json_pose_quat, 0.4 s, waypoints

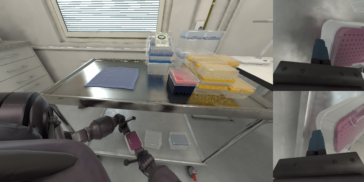R 529 258 361, 14 59 -80, 20 77 61, 0. L 561 419 364, 20 -30 -93, -31 -92 23, 0. Camera 358 67 1097, 51 62 -60, 77 -64 0
{"right": {"position": [0.529, 0.258, 0.361], "rotation": [0.035, 0.117, 0.940, 0.317], "gripper": 0.000}, "left": {"position": [0.561, 0.419, 0.364], "rotation": [0.137, 0.972, -0.143, 0.125], "gripper": 0.000}}

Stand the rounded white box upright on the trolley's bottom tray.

{"right": {"position": [0.541, 0.274, 0.321], "rotation": [0.041, 0.136, 0.934, 0.329]}, "left": {"position": [0.579, 0.419, 0.322], "rotation": [0.147, 0.968, -0.164, 0.119]}}
